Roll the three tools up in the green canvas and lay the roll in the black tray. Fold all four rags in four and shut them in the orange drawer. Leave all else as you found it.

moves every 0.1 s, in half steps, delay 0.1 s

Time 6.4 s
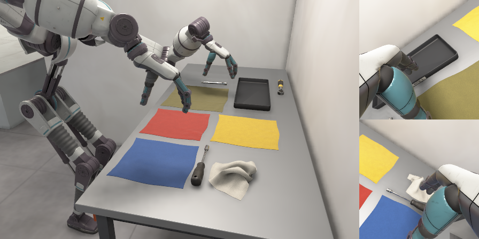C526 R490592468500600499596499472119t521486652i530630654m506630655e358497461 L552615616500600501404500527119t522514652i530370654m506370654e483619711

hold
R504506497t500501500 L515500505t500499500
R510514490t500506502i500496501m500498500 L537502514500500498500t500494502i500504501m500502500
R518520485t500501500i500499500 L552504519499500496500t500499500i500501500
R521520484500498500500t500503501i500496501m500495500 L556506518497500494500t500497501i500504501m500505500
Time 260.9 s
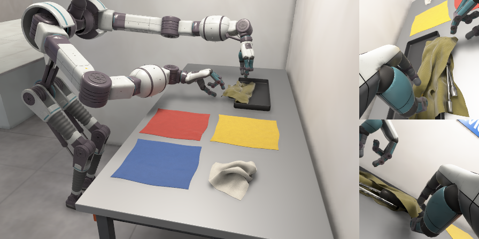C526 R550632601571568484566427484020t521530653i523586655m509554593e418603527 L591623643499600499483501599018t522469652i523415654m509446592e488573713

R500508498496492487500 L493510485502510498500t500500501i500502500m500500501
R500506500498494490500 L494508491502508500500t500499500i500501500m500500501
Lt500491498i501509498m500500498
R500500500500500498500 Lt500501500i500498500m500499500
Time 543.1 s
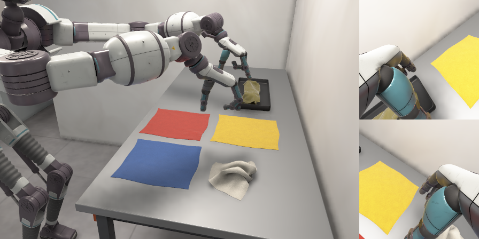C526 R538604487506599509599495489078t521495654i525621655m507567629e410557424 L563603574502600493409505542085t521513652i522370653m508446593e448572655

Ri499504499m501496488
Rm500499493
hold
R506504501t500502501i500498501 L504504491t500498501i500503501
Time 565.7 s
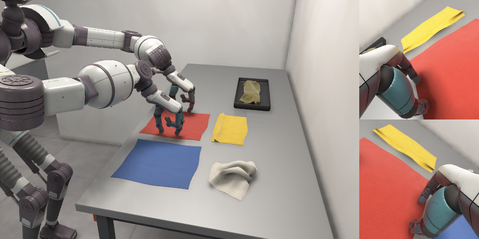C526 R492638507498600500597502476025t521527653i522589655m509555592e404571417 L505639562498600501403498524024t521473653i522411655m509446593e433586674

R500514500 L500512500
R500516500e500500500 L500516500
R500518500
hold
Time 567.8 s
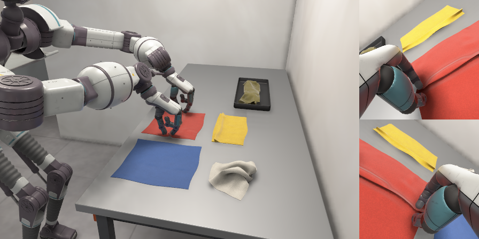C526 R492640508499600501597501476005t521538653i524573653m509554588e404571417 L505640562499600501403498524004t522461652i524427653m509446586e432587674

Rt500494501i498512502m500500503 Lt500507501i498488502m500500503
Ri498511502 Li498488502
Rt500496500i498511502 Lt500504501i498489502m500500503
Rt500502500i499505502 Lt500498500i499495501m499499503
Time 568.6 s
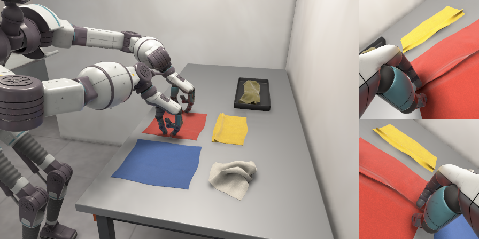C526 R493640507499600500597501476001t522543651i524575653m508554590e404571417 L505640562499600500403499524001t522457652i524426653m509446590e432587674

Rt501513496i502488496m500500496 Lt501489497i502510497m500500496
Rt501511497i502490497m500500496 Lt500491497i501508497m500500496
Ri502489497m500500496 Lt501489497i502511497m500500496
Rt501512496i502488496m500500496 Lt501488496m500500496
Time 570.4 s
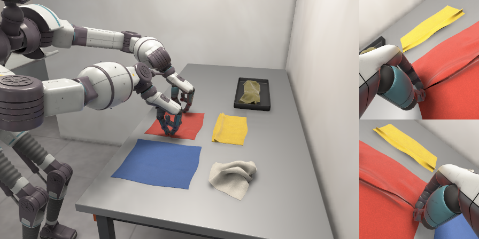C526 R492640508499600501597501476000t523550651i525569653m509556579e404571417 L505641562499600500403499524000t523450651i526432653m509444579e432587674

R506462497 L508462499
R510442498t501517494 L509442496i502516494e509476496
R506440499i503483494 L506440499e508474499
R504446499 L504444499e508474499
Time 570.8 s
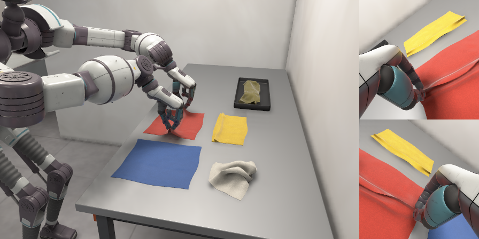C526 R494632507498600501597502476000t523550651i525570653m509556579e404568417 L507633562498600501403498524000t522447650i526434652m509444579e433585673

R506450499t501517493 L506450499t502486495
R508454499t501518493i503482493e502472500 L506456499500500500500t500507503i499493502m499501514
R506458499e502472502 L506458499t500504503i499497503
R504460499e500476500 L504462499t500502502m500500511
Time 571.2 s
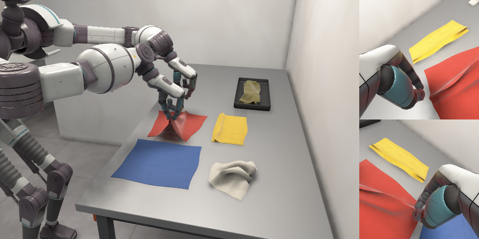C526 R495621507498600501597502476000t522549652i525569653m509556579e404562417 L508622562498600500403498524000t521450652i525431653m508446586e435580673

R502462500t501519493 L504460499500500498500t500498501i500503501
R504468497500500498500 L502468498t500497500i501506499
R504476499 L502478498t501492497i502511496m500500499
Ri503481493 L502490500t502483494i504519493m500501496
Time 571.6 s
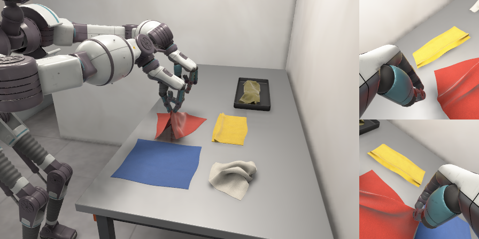C526 R495614507499600500597501476000t522550652i525569654m509556579e404558417 L508615562499600500403499524000t521450653i525433655m509445593e436577672

Lt501485495i502515495
Lt500494498i500506498m500500496
Rt502520492 Lt500499499i499502499m500500496
R500500500t502521492i504481492 Li501501499m500500496
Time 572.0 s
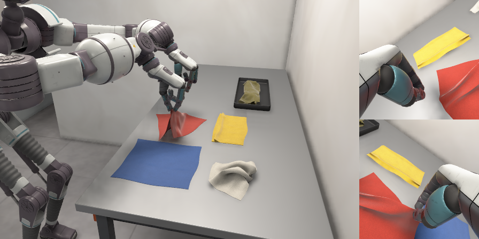C526 R495613507499600500597501476000t522549652i525569654m509556579e404558417 L508614562499600500403499524000t521450653i525434655m509446588e436577672

Lm500500496
Lm500499498
Lm500499500
Lm500500501
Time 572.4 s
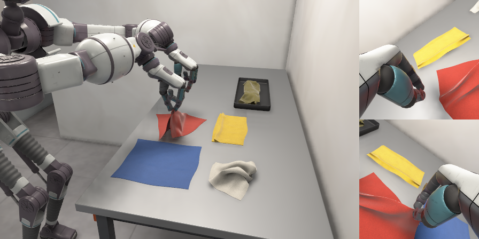C526 R496613507499600500597501476000t523550652i528569654m509556579e404558417 L508614562499600500403499524000t521450652i526433655m509445584e436577672

hold
hold
Lm500500501
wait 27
R498508498 L497510494t500499500i500502500
R496518499 L494522491t500502500i500499500m500500503
R495524497 L492530487t500507500i499494500m500500506
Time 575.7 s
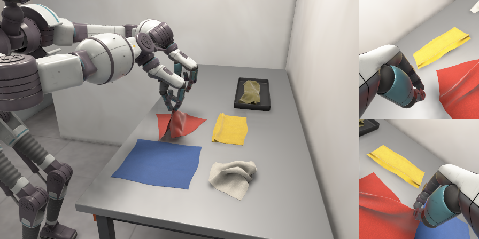C526 R495614507499600500597501476000t521551652i528568654m509556579e404558417 L508615561499600500403499524000t521450653i525433655m509445585e436577672

R497520496 L492528487t500504500i499496500m500500507
R497518496 L492526487500498500500t500506500i499494500
R496518499 L492524489
R496518499 L494524491t500506500i499494500
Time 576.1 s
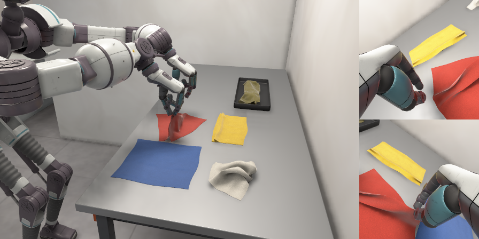C526 R495618506499600500597501476000t521551652i528568654m509556579e404561416 L507620559499600500403499523000t521456653i525428655m509446593e436580671

R498518498 L494526491t500503500i499497500
R498516498 L494526491t500504501i499496500
R498516498 L494522491
R498514498500500498500e497498496 L494520491t500505500i499495500
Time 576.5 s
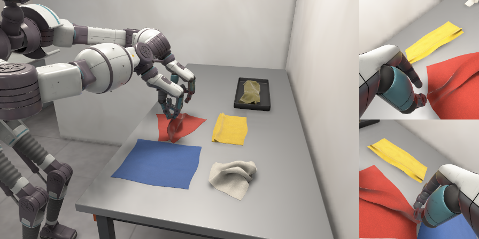C526 R494622506499600500597501476000t521551652i528568654m509556579e403563416 L505626557499600500403499523006t521461653i524423655m509445593e437583670

R498512498e498500498 L495520493500498502500t501501500i500498500e503504495
R498510498 L495522493t501504500i500496500e503502495
R498510498 L497520492t501501500i500499500
R498510498 L497522492t500505500i499495500
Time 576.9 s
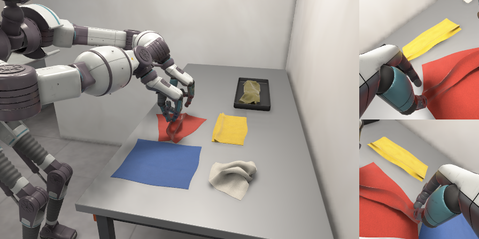C526 R494624505500600500597500476000t521551652i528568654m509556579e403563415 L504630555498600500402498522012t521464653i523419655m509445593e437584669

R498508498 L499518496t500502500i500499500
R498508500 L499518496t500504500i499496500
R500506500 L497518496t500506500i499494500
R500504500 L497518496t500506500
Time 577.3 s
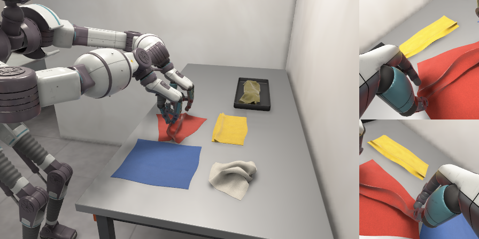C526 R493626505500600500597500476000t521551652i528568654m509556579e402565415 L504634554498600501403498522017t521468653i523416655m509445593e437586668

L500516498
L500516498i500498500
L500516498
L500516498
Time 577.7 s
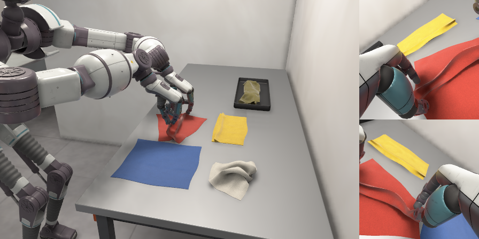C526 R493627505500600500597500476000t521551652i528568654m509556579e402565415 L503637553498600501403498522025t521474653i522410655m509445593e437588667

L500514500
L500514500
L500512500
hold
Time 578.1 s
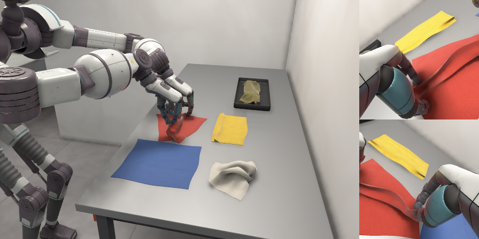C526 R493627505500600500597500476000t521551652i528568654m509556579e402565415 L503640553498600500402498522026t521474653i522410655m509445593e437589667

L500510500
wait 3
Li499499500
Lt500501500
R504502499
Li499498501
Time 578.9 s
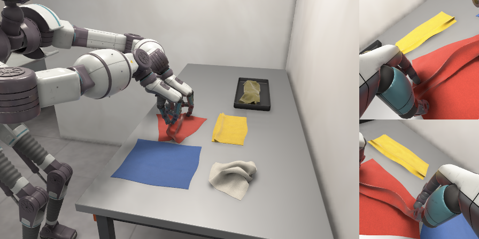C526 R493627505500600500597500476000t521551652i528568654m509556579e402565415 L504640553499600500402499522026t521474653i522410654m509445593e437589667

hold
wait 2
Lt500499500i500502500
Lt501495499i501506499m500500499
Lt501491499i501509499m500501496
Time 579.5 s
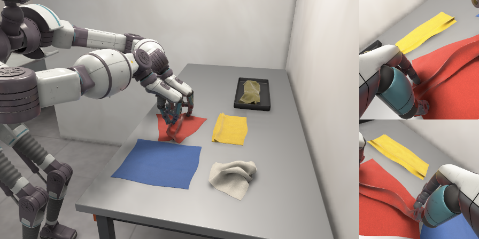C526 R493627505500600500597500476000t521551652i528568654m509556579e403565415 L504640553500600500402500522026t521474653i522411655m509445593e437589667

Li501509498
Lt501489498i502514497m500500496
R500500500 Lt500488498i502514497m500500496
L498508500t501487497i502513497m500500496
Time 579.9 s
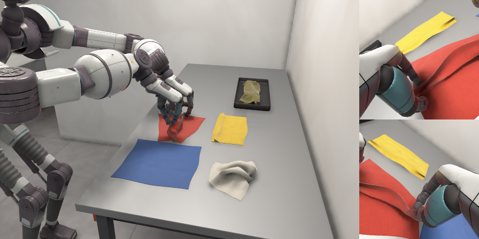C526 R493627505500600500597500476000t521551652i528568654m509556579e403565415 L504640553499600500402499522011t522465652i523420653m509446589e437589667

Li501507499m500500496
Lt500498500i500501500m500500496
Lt499503502i499497502m500500496
Lt499504502i499496502m500500496
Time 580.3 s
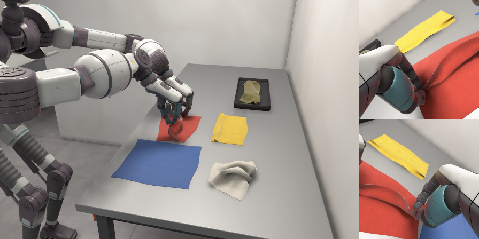C526 R493627505500600500597500476000t521551652i528568654m509556579e402565415 L503641553498600500402498522000t523454650i525432651m509446583e437589667

Lt499505502i499495502m500499497
Li499496502m500499500
Li499496502m500499502
Lt500502501i500498501m500500504
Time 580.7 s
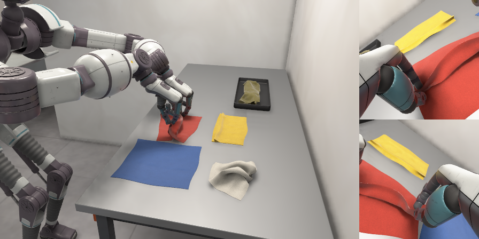C526 R493627505500600500597500476000t521551652i528568654m509556579e402565415 L503641553498600500403498522000t522457651i525429652m509445580e437589667

Lt500496500i500502500
Lt501491498i501507498m500500501
Lt502484495i503515495m500500498
Lt502485495i503515495m500499497
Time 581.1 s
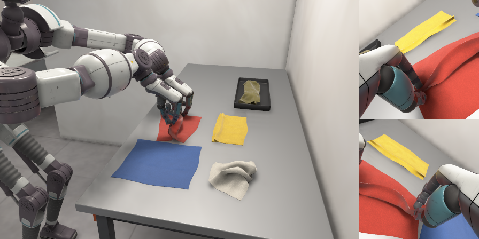C526 R493627505500600500597500476000t521551652i528568654m509556579e402565415 L503641553498600500402498522000t522454651i525431653m509445583e437589667

Lt501484495i502515495m500499497
Li502515494m500499498
Lt501482494i502516494m500500498
hold
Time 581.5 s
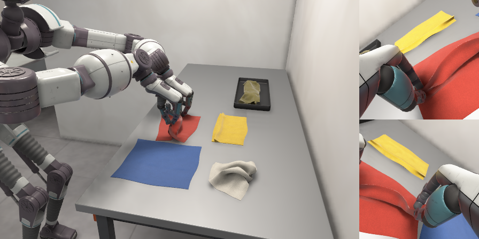C526 R493627505500600500597500476000t521551652i528568654m509556579e402565415 L503641553498600500402498522000t522453652i525433653m509444580e437589667

Li503517493
Lt502481493
Li503517493
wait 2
L500498502
L503488504
R500498502 L503480504
R500494502 L503474504500502498500e501482506
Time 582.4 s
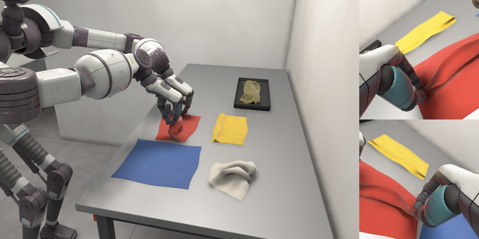C526 R493627505500600500597500476000t521551652i528568654m509556579e402565415 L504639553498600500403498522000t522454652i525433653m509444579e437589667

R500494500 L503474504
R500494500 L503474504
R500496500 L503478504
R502494502 L503476504
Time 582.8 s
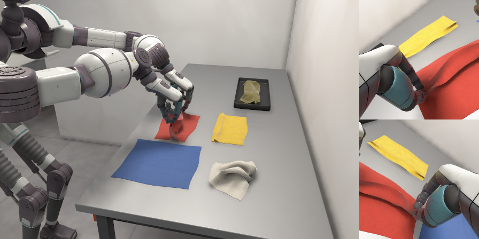C526 R493625505500600500597500476000t521551652i528568654m509556579e403565415 L504634554499600500403499523000t522454652i525433653m509444579e437586668

R502494500 L503476504500502500500
R500492500 L502476502
R500492500 L502476502
R500490502 L502478502500502498500
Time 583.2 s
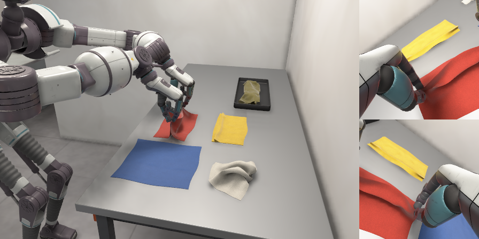C526 R493624505500600500597500476000t521551652i528568654m509556579e403564415 L505629555499600500403499524000t522454652i525433653m509444579e437584669

R502490502 L502478502
R502490502 L502476502500500500500
R502488500 L502474502
R500486500 L502476502
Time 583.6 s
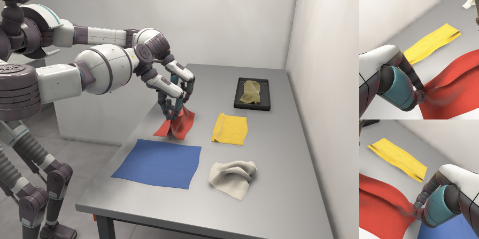C526 R494622506500600500597500476000t521551652i528568654m509556579e403563415 L505624555500600500403500524000t522454652i525433653m509444579e437583669

R500486500e500486500 L502478502e502484502
R500484502 L502478502
R502482502 L502476502
R502484500 L502476502
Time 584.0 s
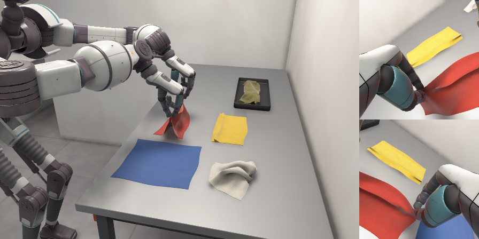C526 R494619506500600500597500476000t521551652i528568654m509556579e403561415 L506619555500600500403500524000t522454652i525433653m509444579e438580669

R502482500 L504476501
R502480500 L502478502
R502478502 L502478502
R502478502 L502478502
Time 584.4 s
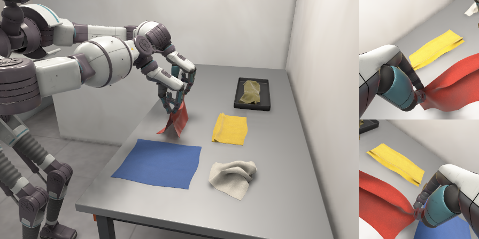C526 R494615506500600500597500476000t521551652i528568654m509556579e403559416 L506614556500600500403500524000t522454652i525433653m509444579e438578669

R502476502 L502476502
R502476500 L502476502
R502474500e500482500 L504476499
R502474500e500482500 L504478499
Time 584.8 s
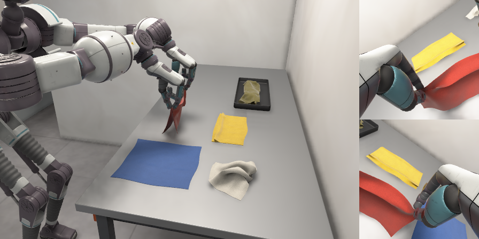C526 R495610506500600500597500476000t521551652i528568654m509556579e404557416 L507609556500600500403500524000t522454652i525433653m509444579e439576668

R502472502e503484504 L502478500
R504474501e503488504 L502478502
R502484502e500492500 L502486500
Re500496500
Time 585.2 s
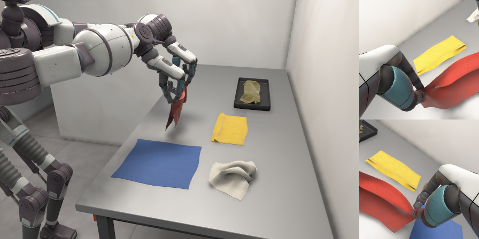C526 R495604506500600500597500476000t521551652i528568654m509556579e404554416 L507605556500600500403500524000t522454652i525433653m509444579e440575668

L500500500
hold
hold
hold
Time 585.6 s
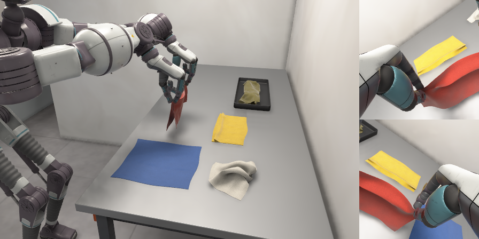C526 R495604506500600500597500476000t521551652i528568654m509556579e404553416 L507605556500600500403500524000t522454652i525433653m509444579e440575668

hold
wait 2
R502500498 L502502502
R504500497 L505502503
R506502499 L507502503
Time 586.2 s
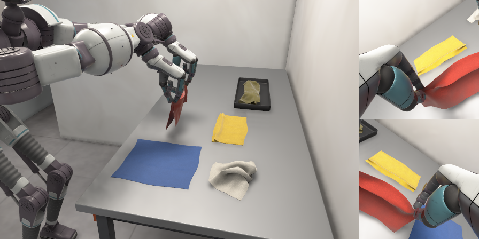C526 R496604506500600500597500476000t521551652i528568654m509556579e404553416 L508605556500600500403500524000t522454652i525433653m509444579e440575668

L505502503e498494502
R502504500 L503504504
R500504500 L503504504
R498510500500500498500 L498508502500500498500
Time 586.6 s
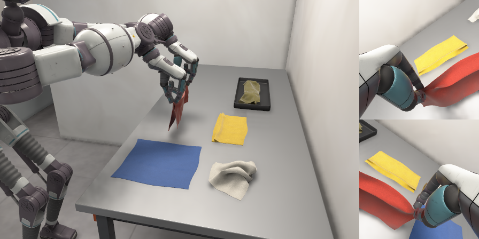C526 R496605506500600500597500476000t521551652i528568654m509556579e404553417 L509605557500600500403500524000t522454652i525433653m509444579e439574668

R496510501499500494500 L496510503499500494500
R494514501499500494500 L494514503499500494500
R492516501499500494500 L492516503499500494500
R489520504499500494500 L491520504497500494500
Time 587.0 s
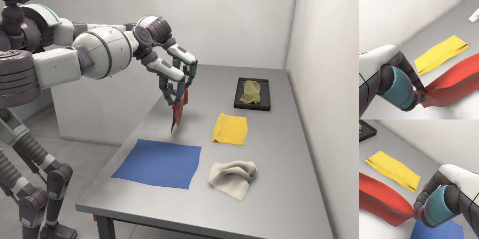C526 R496607506503600500597497476000t521551652i528568654m509556579e403555416 L508608557503600500403503524000t522454652i525433653m509444579e438575669

R489522504499500494500 L489522504497500494500
R487522504497500494500 L487524504499500494500
R486524503497500494500 L487522504499500492500
R484524503498500490500 L483524505498500490500
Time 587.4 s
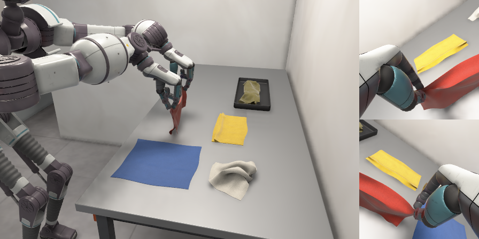C526 R493612507507600498597492476000t521551652i528568654m509556579e403558415 L506612558507600498403508524000t522454652i525433653m509444579e436578672

R481524506497500486500e493512493 L481524508496500487500
R477524508495500485500e492512491 L477524506495500485500
R473526509495500485500e492516491 L473526507495500485500
R471528507497500484500e493524495 L471528507495500485500
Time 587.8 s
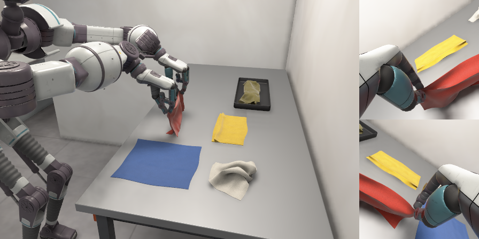C526 R490617508517598496596483476000t521551652i528568654m509556579e401561414 L502617559517598496405518524000t522453652i525433653m509444579e431581677

R469528508497500484500e493526495 L471530507497500484500
R469528508495500485500e495524497 L469530510497500484500
R469528508495500485500e495524497 L469528510495500485500i503518493
R471528507495500485500e498524500 L469526510495500485500
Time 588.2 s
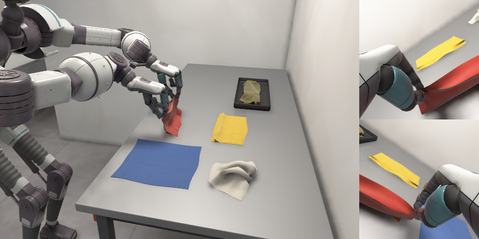C526 R484622509528596493593471477000t521552652i528568654m509556579e400566412 L496623561528596493407529523000t522453652i525433653m509444579e426584682

R471524509495500483500e498526500 L471524507495500485500t502480493
R473526509495500483500e501528504 L473526507497500482500
R475524507494500481500e501528506 L475524509496500480500
R475524507494500481500e501528506 L473524507494500481500i503519492
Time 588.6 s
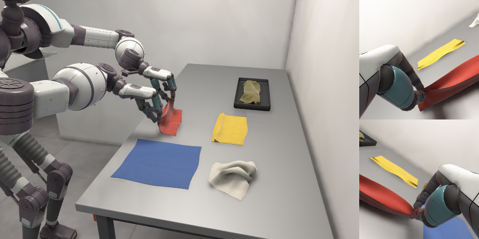C526 R478627511540591490588459478000t520552652i528568654m509556579e399571412 L491628563540591491411541522000t522454652i525433654m509444579e420588686

R475522507494500481500e501528508 L475522507494500479500t502479492
R475522507494502481500e504530509 L475522507494500479500
R475522507494502479500e504532509 L475524509494500481500
R475520509496500478500e504530511 L477522506494500481500
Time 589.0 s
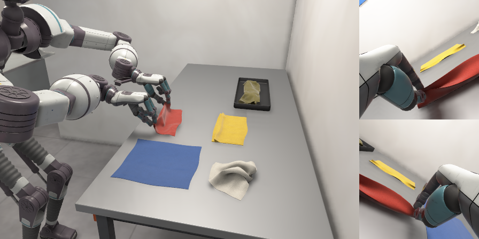C526 R474631512552584487582446479000t520552652i528568654m509556579e399577413 L486632564553584487419554520000t522454652i525433654m509444579e414592690

R475520507494500481500 L477520506496500478500
R477522506494500481500t504518493 L477520506496500478500
R479520506494500479500 L477520508494500481500e479518508
R479520506494500479500 L479520508494500481500e483516505
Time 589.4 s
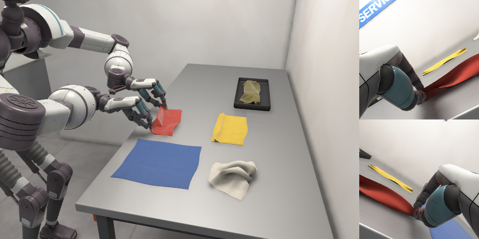C526 R469635513564575484573434482000t520552652i528567654m509556579e400583416 L481635565564575484427566519000t522454652i525433654m509444579e409597692

R481516506494500481500 L481518506494500481500e484518503
R487510504 L486512503497500486500
hold
hold
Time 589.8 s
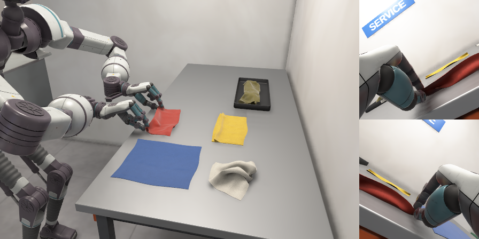C526 R466637514572567482565426484000t520552652i528567654m509556579e401588418 L478638566572567482435574517000t522454652i525433654m509444579e406600693

hold
hold
R500500500500500498500
R502500500t504517493 L502500500t502480493i503518493
R506500497t503510497i499489496m500499504 L506498499t501486496i502511496m500501503
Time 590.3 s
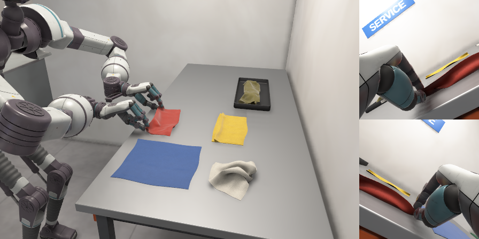C526 R466637514572567482565425484000t520552652i528567654m509556579e401588418 L478638566572567482435574517000t522454652i525433654m509444579e406600693

R509496496t502498500i498500500m500500507 L508496499t500498500i500499500m500501505
R508496499t502490502i497507501m500499512 L508496499t500505501i499492501m500500509
R506496499t503491502i498506501 L506496499t500504501i499494501m500500507
R504496499t502490501i498508501m500500506 L504494499t500508501i499491501m499499508
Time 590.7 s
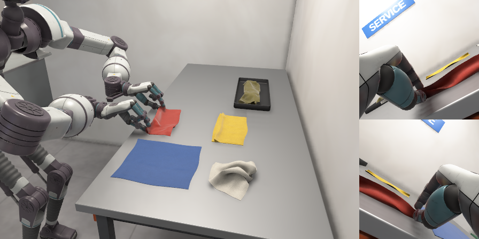C526 R467636514572567482565425484000t521546653i525571654m509554589e401588418 L480637566572567482435574517000t521455653i524429654m509445586e406600693

R502494500t500497500i499503500 L502494500t500503500i500497500m499500506
R500494500t500496500i499504500 L500494500t500504500i499496500m500500503
R498494500t500499500i500501500m500500501e504492501 L498494500t500501500i500499500m500501501
R490494502t500495500i500504500e505494503 L490494502t500504500i499496500
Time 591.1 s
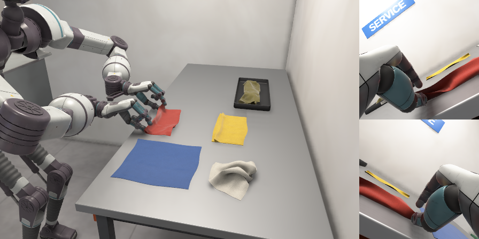C526 R468635514572567482565425484006t522540653i524577655m509555592e400588418 L480636566572567482435574517006t521461653i524423655m508445592e406600693

R481494506t500498500i500502500e503500504 L481494506t500502500i500499500
R469494508t500495500i499505500e501506504 L469494508t500505500i499496500
R465494508t500498500i500502500e501508506 L465494508t500501500i500499500
R469494508t500497500i499503500e503506506 L469494508t500503500i499496500
